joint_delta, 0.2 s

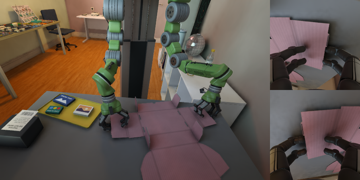R joints 12 -14 60 57 48 -111 -65, 542 -242 9, 24 17 -96, -2 99 17, 46, tips 18 -31 131, 18 31 130, -18 31 131, -18 -31 130. L joints 14 -6 44 69 53 -118 -63, 545 256 9, 23 -17 -96, 3 99 -17, 46, tips 18 31 131, 18 -31 131, -18 -31 131, -18 29 130. Torso joints 627. Base. Camera 987 -275 541, -80 21 -57, 21 98 6

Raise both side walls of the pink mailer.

R489491521504485504574499t500501500i500500500m500500500r500505499 L489493521502485498576500t500500499i500500500m500500500r500497499
